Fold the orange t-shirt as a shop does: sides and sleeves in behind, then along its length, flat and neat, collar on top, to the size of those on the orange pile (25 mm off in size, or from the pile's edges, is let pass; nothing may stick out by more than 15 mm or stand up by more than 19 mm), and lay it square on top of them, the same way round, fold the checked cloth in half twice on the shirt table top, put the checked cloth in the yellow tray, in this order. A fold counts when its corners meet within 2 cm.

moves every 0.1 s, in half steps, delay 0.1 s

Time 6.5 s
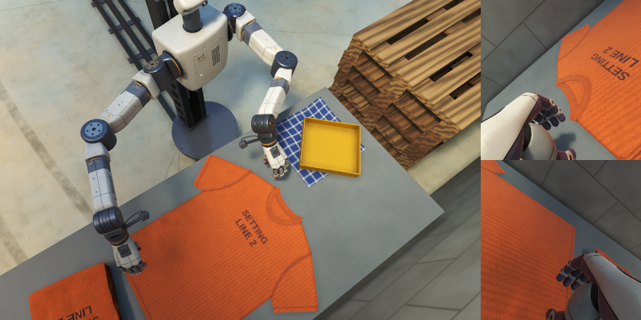C566 R416779273500600501537501407044t515517625i521577625m504577626r488577622l473579609e380735373 L537779359500600501446499584045t515483625i521423625m504423626r488422622l473420609e551740460

R457506463 L479510457
R470504473498504501500 L485506467
R483502487e516500495 L493502483498502501500e483488491
Re507494496
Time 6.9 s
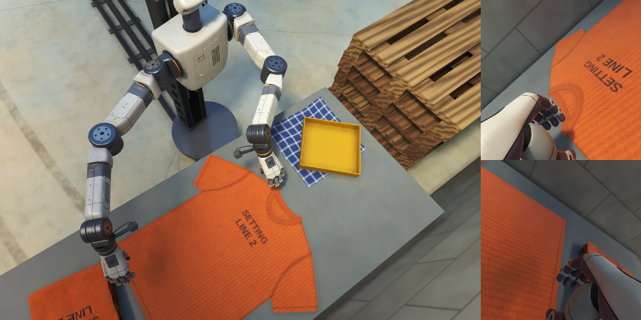C566 R408781266500600500534500406044t515517625i521577625m504577626r488577622l473579609e388734369 L533781351500600501447499585045t515483625i521423625m504423626r488422622l473420609e540739453

R500498500
hold
hold
R497510499 L498508501
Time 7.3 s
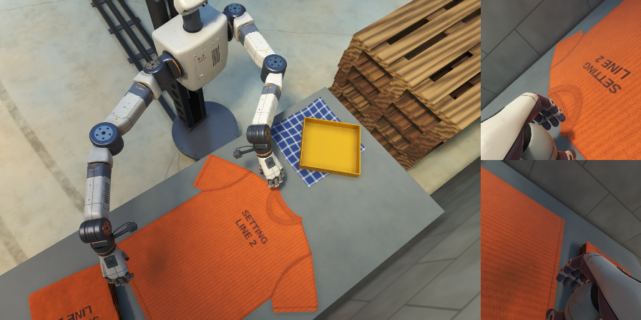C566 R407780266500600500534500406044t515517625i521577625m504577626r488577622l473579609e388733369 L533780351500600500448500585045t515483625i521423625m504423626r488422622l473420609e540738453

R496518500 L498516501
R494528501 L497528502
R494534501 L497536502
R491546501 L495546503499498498500
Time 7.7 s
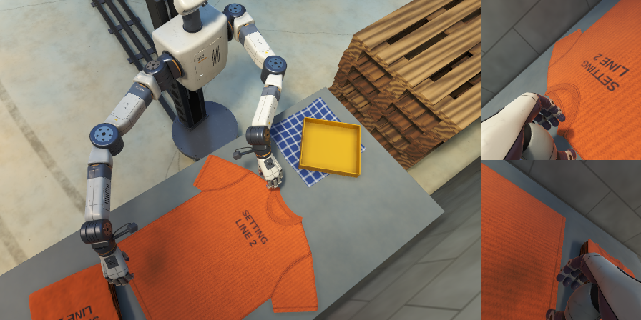C566 R406784266499600500534500406044t515517625i521577625m504577626r488577622l473579609e388735369 L532784351500600500448500585045t515483625i521423625m504423626r488422622l473420609e540740453

R489552502501502497500 L494550501
R489550502 L492550502
R489540502 L494540501
R494530501 L497530502
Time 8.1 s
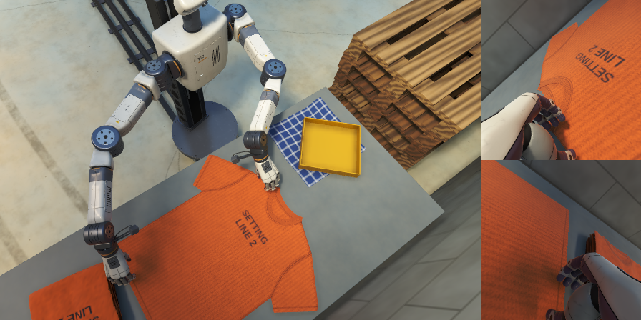C566 R405794266501600500533500406044t515517625i521577625m504577626r488577622l473579609e387738369 L531794352500600500447500585045t515483625i521423625m504423626r488422622l473420609e541745453

R494522501 L497522502
R498512501
hold
R500500500
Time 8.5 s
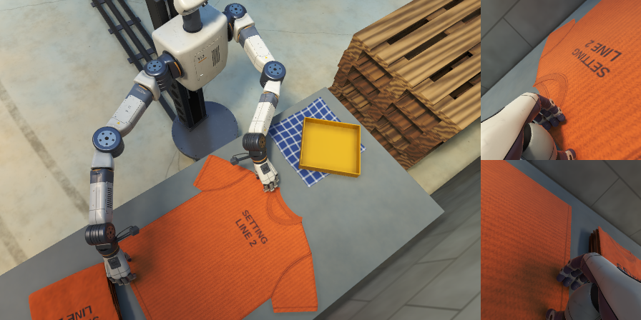C566 R404798266501600500533500406044t515517625i521577625m504577626r488577622l473579609e387740369 L531798352500600500447500585045t515483625i521423625m504423626r488422622l473420609e540748454

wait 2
L500502500
R500504500 L500504500
R500506500 L500508500
R500508500 L502508499
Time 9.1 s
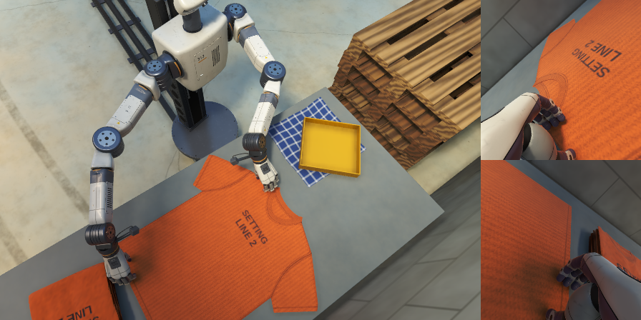C566 R404798266501600500533500406044t515517625i521577625m504577626r488577622l473579609e387740369 L531798352500600500447500585045t515483625i521423625m504423626r488422622l473420609e540748454

R500506500 L500508500
R500508500 L500508500
R500508500m500500499 L500508500
R500508500 L500510500m500500499
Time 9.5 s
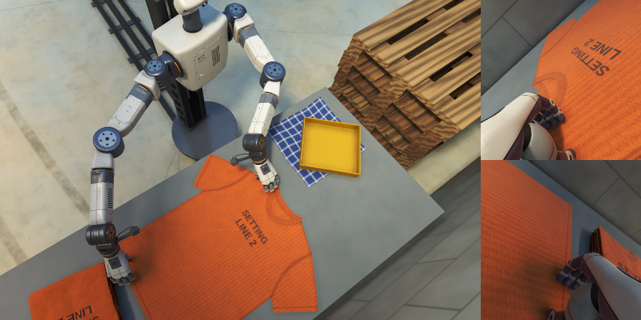C566 R404799266501600500533500406044t515517625i521577625m504576626r488577622l473579609e388740369 L531799352501600500447501585045t515483625i521423625m504423626r488422622l473420609e540749454

Rm500501500
Rt501499500
Lm500499500
Lt501501500
hold
Rt501504500i500495500m500496500r500495500l500495500 Lt500496500i500505500m500504500r500505500l500504500
Rt500505500
R500508500m500495500r500495500 Lt500495500r500505500l500504500
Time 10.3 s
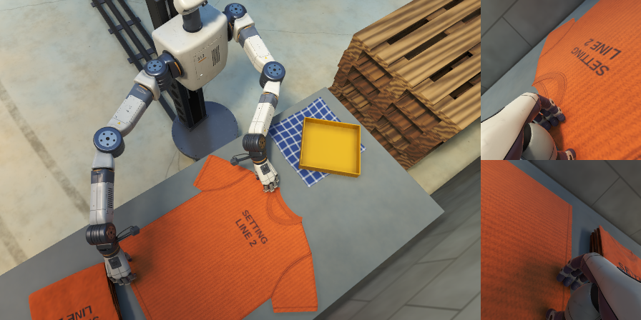C566 R404799266501600500533500406044t515517624i521576625m504577625r488577622l473579609e388741369 L531799352500600499447501585044t515482624i521424625m504423625r488423622l473421609e540749454

Rt500504500i500495500m500496500r500495500l500495500 Lt500495500i500505500m500504500r500505500l500504500
R501510497t500504500i500495500m500496500r500495500 Li500505500m500504501r500505500l500505500
R501510497t500505500i500495500m500496500r500495500l500495500 Lt500496500i500505500r500505500
Ri500495500m500496500r500495500l500495500 Lt500495500i500505500m500504500r500505500l500505500
